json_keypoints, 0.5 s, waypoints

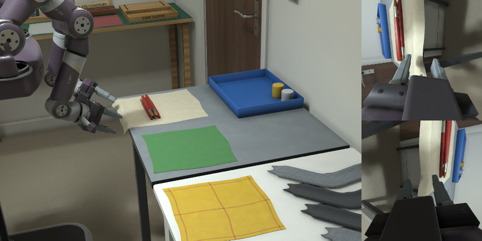R 358 -82 9, 80 28 -52, 49 17 85, 46. L 360 77 9, 80 -30 -52, -49 18 -85, 46. Base. Camera 204 -1672 766, 21 88 -43, 96 -26 -5
{"right": {"points": [261.4, -116.2, 71.6, 341.6, -87.8, -19.1, 374.1, -76.5, 37.0]}, "left": {"points": [264.0, 112.7, 71.7, 343.9, 82.8, -19.1, 376.3, 71.1, 37.6]}, "base": [0.0, 0.0, 0.000]}

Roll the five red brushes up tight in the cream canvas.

{"right": {"points": [252.4, -122.5, 39.8, 347.8, -88.6, -32.5, 369.5, -81.5, 29.3]}, "left": {"points": [254.6, 118.4, 39.6, 349.7, 83.6, -32.9, 371.3, 76.3, 29.4]}}
